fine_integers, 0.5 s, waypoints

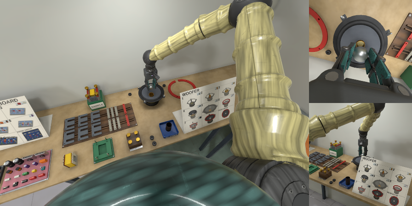R 781 -227 170, 1 0 -100, -2 100 0, 39. Base. Head -19 52. Camera 121 -25 847, 58 -20 -79, -33 -94 0
78072,-22669,17047,-304,31335,-26,3889,0,0,0,-3342,9076

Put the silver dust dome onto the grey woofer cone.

77960,-22681,14635,-310,31345,-26,3554,1,0,-2,-3340,9075
